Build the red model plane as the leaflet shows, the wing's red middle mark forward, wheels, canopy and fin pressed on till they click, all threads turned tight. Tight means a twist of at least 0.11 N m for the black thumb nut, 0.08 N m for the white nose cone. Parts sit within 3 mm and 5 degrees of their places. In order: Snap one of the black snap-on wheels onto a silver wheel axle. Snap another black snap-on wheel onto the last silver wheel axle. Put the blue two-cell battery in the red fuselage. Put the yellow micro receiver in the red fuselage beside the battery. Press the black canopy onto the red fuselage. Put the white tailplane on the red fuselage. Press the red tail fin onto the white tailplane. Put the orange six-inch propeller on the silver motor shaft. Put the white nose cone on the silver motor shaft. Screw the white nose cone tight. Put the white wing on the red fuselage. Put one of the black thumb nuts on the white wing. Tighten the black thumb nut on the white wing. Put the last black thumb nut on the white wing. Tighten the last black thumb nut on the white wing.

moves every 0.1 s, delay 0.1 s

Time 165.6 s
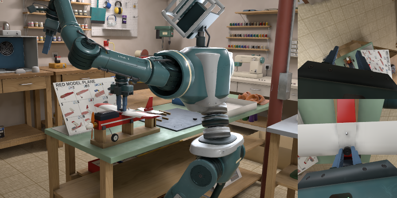C511 R468590633499600499585500447024e527531682 L402515558468594513483480597054e450513503

R500499500500453500500
R500499500500443501500
R500500500500441501500
R500500500500441501500
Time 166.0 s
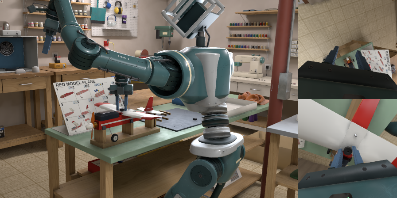C511 R468590633499600499600501503030e527532682 L402515558468594513483480597054e450513503

R500500500500441501500
R500500500500440501500
R500500500500441500500
R500500500500442500500e498497498
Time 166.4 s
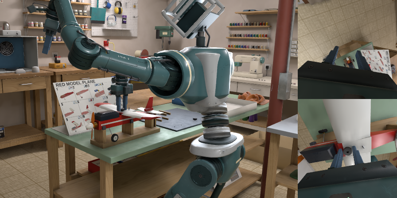C511 R468590633499600499559501581030e527532683 L402515558468594513483480597054e450513503

R500500500500441501500
R500500500499440501500
R500500500499441501500
R500500500500441501500
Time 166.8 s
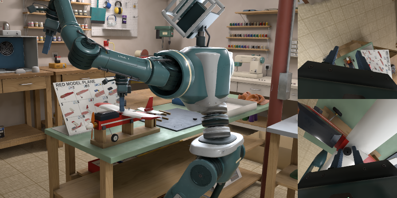C511 R468590633499600499474501597030e527532682 L402515558467594513483480597054e450513503

R500500500500441501500
R500500500500441501500
R500500500500441501500
R500500500500441500500
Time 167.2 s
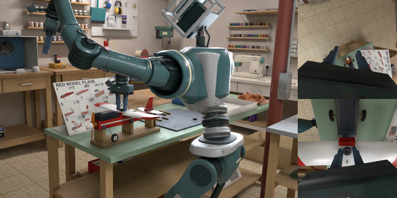C511 R468590633499600499414500550030e527532683 L402515558468594513483480597054e450513503

R500500500500441500500
R500500500500441501500
R500500500500441501500
R500500500500441500500
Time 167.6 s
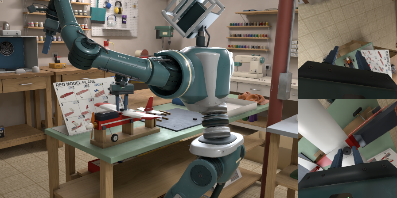C511 R468590633499600499411499454030e527533682 L402515558468594513483480597054e450513503

R500500500500442500500
R500500500500441501500
R500500500500450501491
R500500500500490500500
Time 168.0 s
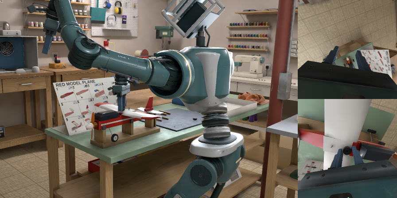C511 R468590633499600499481499402030e527533682 L402515558468594513483480597054e450513503

R500500500500535499500
R500500500500556499500
R500500500500558499500e500497501
R500500500500559500496
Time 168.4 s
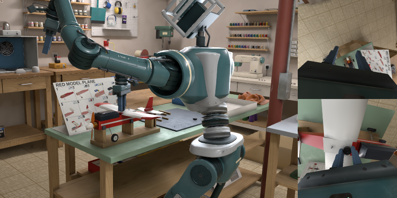C511 R468590634500600499454499411024e527534682 L402515559468594513483480597054e450513503

R500500500500560499500
R500500500500559499500
R499500499501558499500
R499500499501559499500
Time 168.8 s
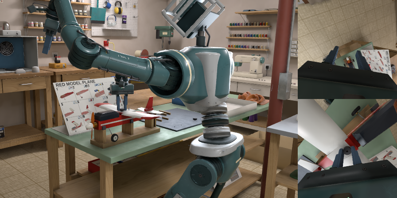C511 R468590634499600498402499480024e527533683 L402515559468594513483480597054e450513503

R500500500500560499500
R500501500500560500500
R500501500500559499500
R500501500500559499500e500497499
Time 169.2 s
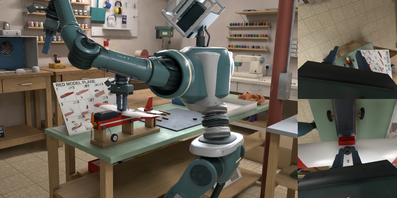C511 R468590633500600499417500556024e527533682 L402515558468594513483480597054e450513503

R500501501500559499500
R500501501500559500500
R500501501500559500500
R500501501500559499500
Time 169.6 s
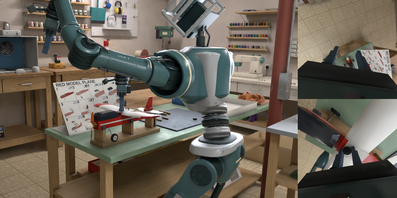C511 R468590633499600499503501600024e527532682 L402515558468594513483480597054e450513503

R500501501500559499500
R500501501500560499500
R500501501500559499500
R500501501500558499500
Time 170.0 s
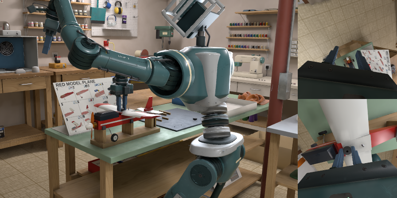C511 R468590633499600499580501560024e527532682 L402515558468594513483480597054e450513503

R500501502500560499500e499495499
R500501502500559499500
R501501502501555499500
R501501501501535499500
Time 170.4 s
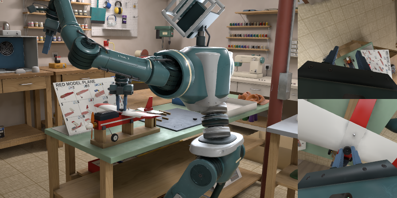C511 R468590633499600499599501486024e527531682 L402515558467594513483480597054e450513503

hold
hold
hold
R500500500500475500510
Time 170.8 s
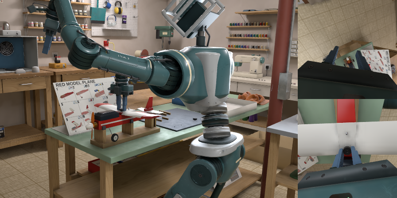C511 R468590633499600499585500447024e526530682 L402515558468594513483480597054e450513503

R500500500499450500506
R500500500499442500500
R500500500500441501500
R500500500500440501500
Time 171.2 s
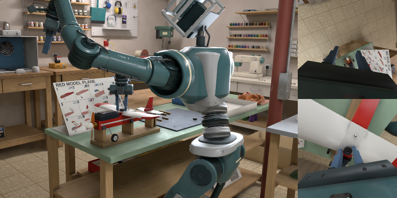C511 R468590633500600499600500503030e527531682 L402515559468594513483480597054e450513503

R500500500500441501500
R500500500500441501500
R500500500500441501500
R500500500500441501500
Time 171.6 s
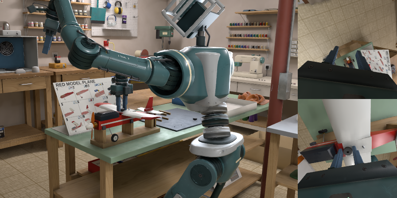C511 R468590633499600499560501580030e527532682 L402515558468594513483480597054e450513503

R500500500500441501500
R500500500500441500500
R500500500500441500500
R500500500499441501500
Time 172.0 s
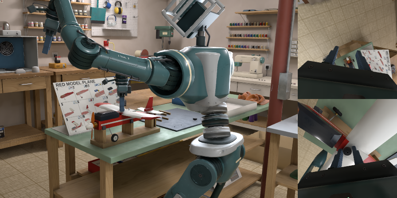C511 R468590633500600499475501597030e527532682 L402515559468594513483480597054e450513503

R500500500499441501500
R500500500500441501500
R500500500500442501500
R500500500500441501500
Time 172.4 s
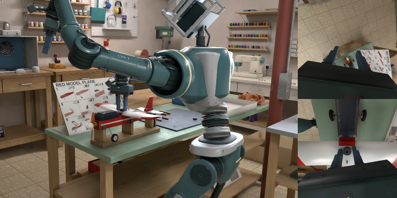C511 R468590633499600498413500550030e527533682 L402515559468594513483480597054e450513503

R500500500500440501500
R500500500500441500500
R500500500500441500500
R500500500500441501500
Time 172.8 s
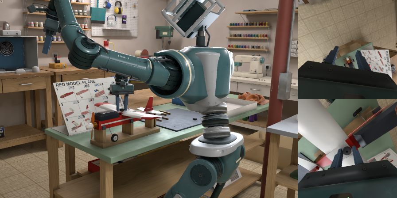C511 R468590633500600499412499453030e527533682 L402515559468594513483480597054e450513503

R500500500500440501500
R500500500500441500500
R500500500500450500491
R500500500500492500500
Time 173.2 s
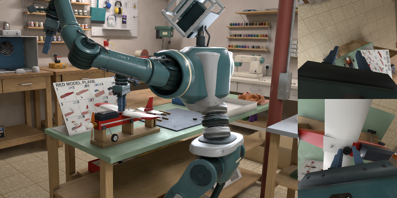C511 R468590633500600499482499402030e527533682 L402515559468594513483480597054e450513503

R500500500500535500500
R500500500500555500500e500497501
R500500500500559499500
R500500500500558499495
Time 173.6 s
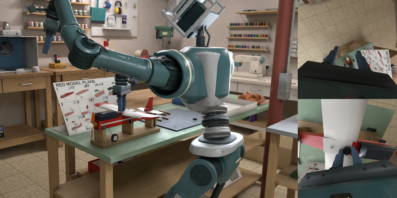C511 R468590634499600499464499407024e527533682 L402515559468594513483480597054e450513503

R500500500500558499500
R500500500500559499500
R500500500500559499500
R500500500501559499500
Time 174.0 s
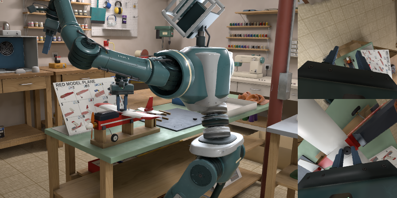C511 R468590634499600498405499469024e527533683 L402515558468594513483480597054e450513503

R500500500501559499500
R499500500500559499500
R499500500500559499500e500497499
R499501500500559499500
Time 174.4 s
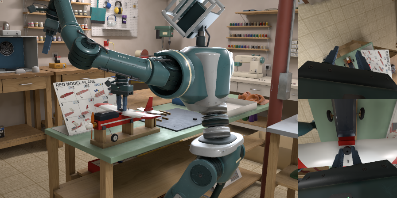C511 R468590634499600499417500556024e527533682 L402515558467594513483480597054e450513503

R500501500500559500500
R500501500500560500500
R499501500500559499500
R499501500500558499500
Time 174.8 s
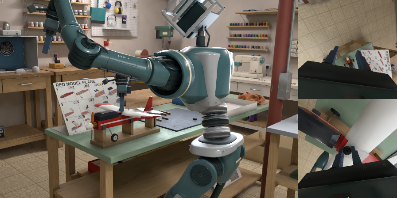C511 R468590633499600499503501600024e527532683 L402515558467594513483480597054e450513503

R500501500500560500500
R500501501500559500500
R500501501500558499500e499496499
R500501501500560499500
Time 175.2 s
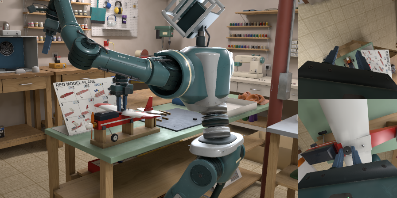C511 R468590633499600499579501561024e527532682 L402515558468594513483480597054e450513503

R500501501500560499500
R500500501500560499500
R500500501500555499500
R500500501500533500500
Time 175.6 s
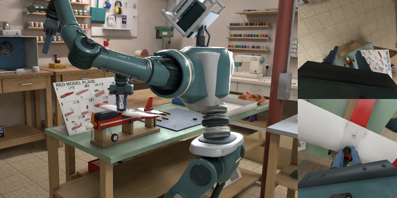C511 R468590633499600499597500474024e527531682 L402515558468594513483480597054e450513503

R501500501500512500500
hold
R500500500
hold
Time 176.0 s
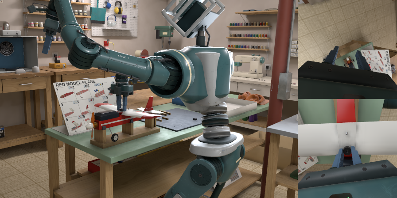C511 R468590633499600499585500447024e527531682 L402515558468594513483480597054e450513503

R500500500500496500510
R500500500500475500506
R500500500500452500500
R500500500500443501500
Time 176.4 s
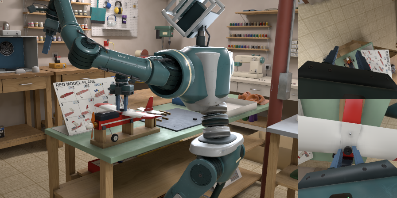C511 R468590634499600499595500470030e527531682 L402515558468594513483480597054e450513503

R500500500500441501500
R500500500500440501500
R500500500500441501500
R500500500500442501500
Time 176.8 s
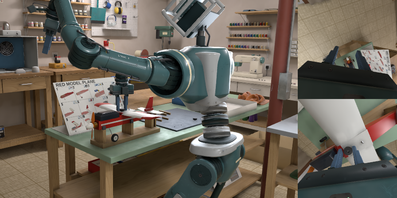C511 R468590633499600499583501556030e527532682 L402515558468594513483480597054e450513503

R500500500500441501500
R500500500500441500500
R500501500500441500500
R500501499500440501500
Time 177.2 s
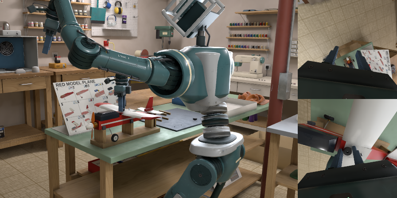C511 R468590634500600499508501600030e527532682 L402515559468594513483480597054e450513503

R500500500500441501500
R500499500499442501500
R500500500499441501500
R500501500500442501500
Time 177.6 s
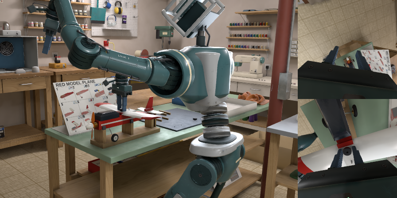C511 R468590633499600499435501576030e527533682 L402515558468594513483480597054e450513503

R500500500500441501500
R500500500500441500500
R500500500500441500500
R500500500500441501500
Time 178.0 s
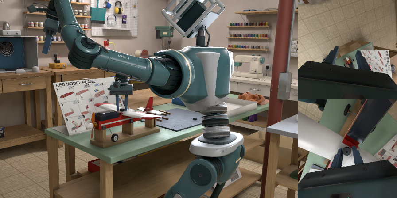C511 R468590633500600499401500486030e527533682 L402515558468594513483480597054e450513503

R500500500500441501500
R500500500500441501500
R500500500500440500500
R500500500500441500500
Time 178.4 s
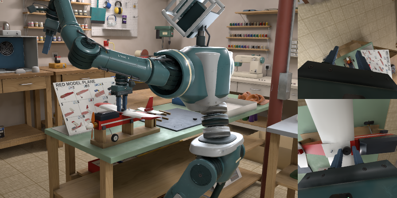C511 R468590633499600499440499420030e527533682 L402515558468594513483480597054e450513503

R500500500500450501491
R500500500500491500500
R500500500500536499500
R500500500500556499500
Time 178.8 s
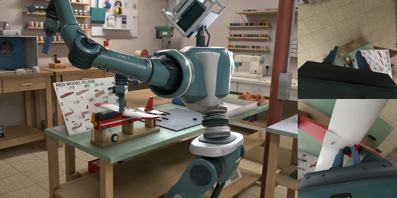C511 R468590634500600499486499401024e527534682 L402515559468594513483480597054e450513503

R500500500500559500500e499497500
R500500500500558500495
R500500500500559499500
R499500499500559499500
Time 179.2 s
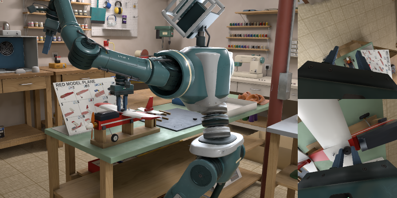C511 R468590634499600499414499449024e527533683 L402515559468594513483480597054e450513503

R499500499500559499500
R500500500500559499500
R500500500500559499500
R500500500500559499500
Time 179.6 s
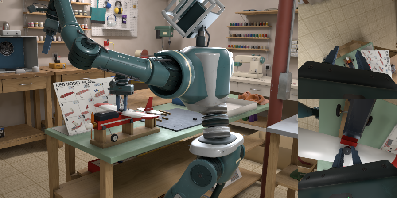C511 R468590633499600498407500536024e527533682 L402515558467594513483480597054e450513503

R500500500500559499500
R500500500500560499500e500495499
R500500500501560499500
R500500501501559499500
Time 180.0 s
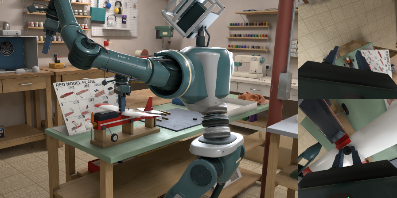C511 R468590633500600498459501591024e527532682 L402515558468594513483480597054e450513503

R500500501500559500500
R500500501500559500500
R500500501500559499500
R500500501500558499500
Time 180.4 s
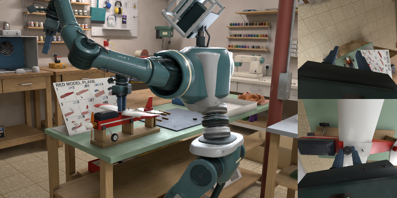C511 R468590633499600499556501583024e527532682 L402515558468594513483480597054e450513503

R500501501500559500500
R500501501500559500500
R500500501500559499500
R500500501500559499500
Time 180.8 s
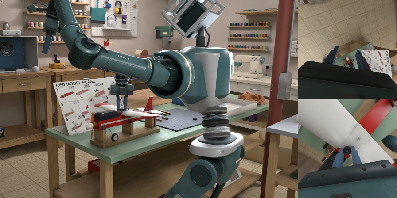C511 R468590633499600499600501509024e527532682 L402515558467594513483480597054e450513503

R500500500501556499500
R500500500501534500500
R500500500500511500500
hold
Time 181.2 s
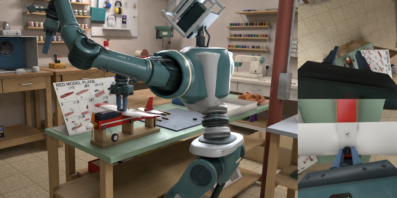C511 R468590633499600500585501447024e527531682 L402515558468594513483480597054e450513503

hold
R500500500500475500510
R500500500500450501506
R500500500499441501500
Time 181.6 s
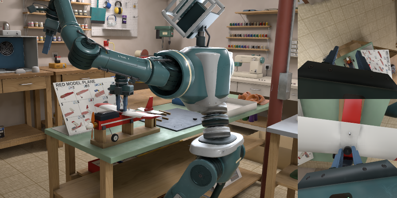C511 R468590633500600499592500460026e526532682 L402515558468594513483480597054e450513503

R500500500500442500500
R500500500500442501500
R500500500500440501500
R500500500500441501500
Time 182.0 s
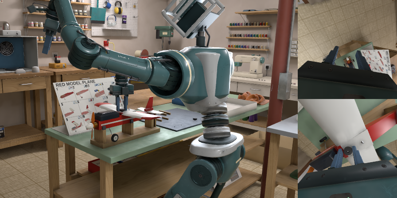C511 R468590633499600499583501556030e527532682 L402515558468594513483480597054e450513503

R500500500500441501500
R500500500500442501500
R500500500500442500500
R500500500500441500500
